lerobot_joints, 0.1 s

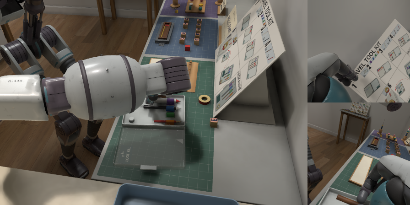R joints 113 36 -90 94 128 -80 -64, 605 -34 46, -31 -5 -95, -50 86 12, 0, tips 24 45 133, 27 68 135, 9 55 82. L joints 87 73 -12 125 80 -104 38, 570 407 368, 0 0 -100, -100 0 0, 119, tips 21 14 152, 30 -130 154, 6 -130 154. Torso joints 349. Camera 1068 -568 643, -48 57 -66, 78 62 -3
{"right_j1.pos": 112.7, "right_j2.pos": 36.2, "right_j3.pos": -89.6, "right_j4.pos": 94.1, "right_j5.pos": 128.4, "right_j6.pos": -80.1, "right_j7.pos": -63.7, "right_grip.pos": 0, "right_thumb_x.pos": 24.1, "right_thumb_y.pos": 45.3, "right_thumb_z.pos": 132.5, "right_index_x.pos": 27.4, "right_index_y.pos": 68.1, "right_index_z.pos": 135.0, "right_middle_x.pos": 8.8, "right_middle_y.pos": 54.6, "right_middle_z.pos": 81.6, "left_j1.pos": 86.6, "left_j2.pos": 73.0, "left_j3.pos": -11.7, "left_j4.pos": 125.2, "left_j5.pos": 79.8, "left_j6.pos": -103.8, "left_j7.pos": 38.2, "left_grip.pos": 100, "left_thumb_x.pos": 21.4, "left_thumb_y.pos": 13.5, "left_thumb_z.pos": 151.9, "left_index_x.pos": 29.9, "left_index_y.pos": -129.6, "left_index_z.pos": 153.6, "left_middle_x.pos": 5.8, "left_middle_y.pos": -130.1, "left_middle_z.pos": 154.5, "t1.pos": 348.8}

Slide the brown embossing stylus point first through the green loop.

{"right_j1.pos": 112.5, "right_j2.pos": 38.6, "right_j3.pos": -90.0, "right_j4.pos": 92.0, "right_j5.pos": 129.7, "right_j6.pos": -84.0, "right_j7.pos": -67.7, "right_grip.pos": 0, "right_thumb_x.pos": 24.2, "right_thumb_y.pos": 47.6, "right_thumb_z.pos": 131.6, "right_index_x.pos": 27.5, "right_index_y.pos": 65.8, "right_index_z.pos": 133.9, "right_middle_x.pos": 8.8, "right_middle_y.pos": 54.7, "right_middle_z.pos": 81.6, "left_j1.pos": 87.0, "left_j2.pos": 72.9, "left_j3.pos": -11.8, "left_j4.pos": 125.1, "left_j5.pos": 79.8, "left_j6.pos": -104.1, "left_j7.pos": 38.2, "left_grip.pos": 100, "left_thumb_x.pos": 21.4, "left_thumb_y.pos": 13.5, "left_thumb_z.pos": 151.9, "left_index_x.pos": 29.9, "left_index_y.pos": -129.6, "left_index_z.pos": 153.6, "left_middle_x.pos": 5.8, "left_middle_y.pos": -130.1, "left_middle_z.pos": 154.5, "t1.pos": 347.4}
